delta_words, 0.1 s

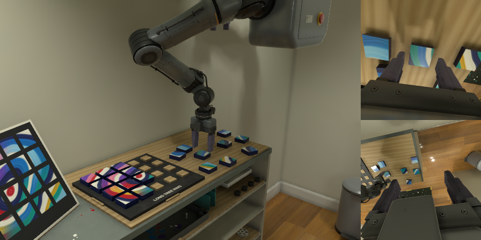R 187 68 1643, 0 100 0, 66 0 75, 94. L 96 520 1272, 0 100 0, 78 0 -62, 64. Base. Camera 577, 0 31 95, 100 -1 0

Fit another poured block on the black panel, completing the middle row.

R right 0 L left 1 down 9 near 1 tipaway 0 B500500500
